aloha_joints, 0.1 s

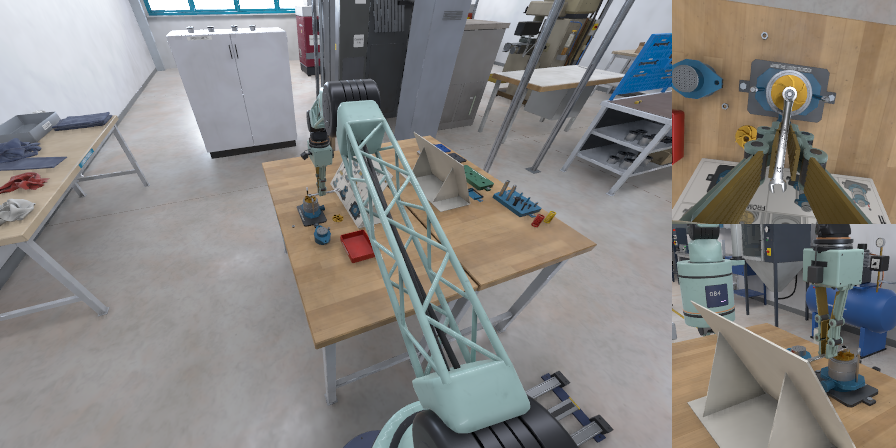R joints 6 68 50 0 62 85, 1080 -108 137, 0 0 -100, 100 -1 0, 12. Torso joints 281. Camera 59 182 858, 70 -25 -66, -34 -94 0
[0.102, 1.179, 0.879, -0.002, 1.081, 1.476, 0.07, 0.281]

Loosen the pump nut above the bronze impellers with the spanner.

[0.102, 1.180, 0.879, -0.002, 1.079, 1.471, 0.00, 0.281]
